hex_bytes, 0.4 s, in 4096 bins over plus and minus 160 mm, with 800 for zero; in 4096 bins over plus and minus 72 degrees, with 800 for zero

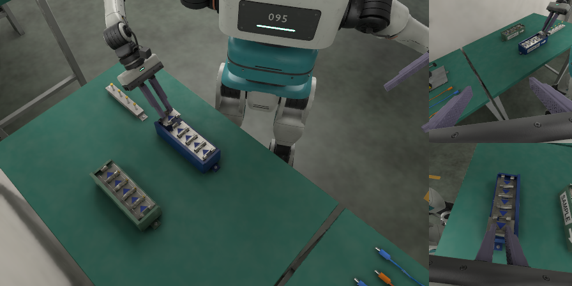R -162 846 629, 44 80 -41, -69 0 -73, 20. L 460 639 488, -73 61 -30, -34 6 94, 128. Base. Camera 1790, -1 86 52, 100 1 0

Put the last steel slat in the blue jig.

7BA80C847800800800FFF800800800800800800000800800800
